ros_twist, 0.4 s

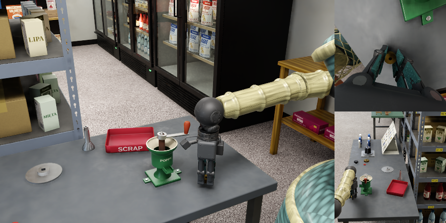R 572 -138 34, 1 -1 -100, 66 -75 1, 24. Camera -78 490 664, 74 -54 -41, -59 -80 -1

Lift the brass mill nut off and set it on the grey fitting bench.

twist: {linear: {x: -0.002, y: 0.000, z: -0.005}, angular: {x: 0.00, y: 0.00, z: 0.00}}
gripper: {position: 0.000}
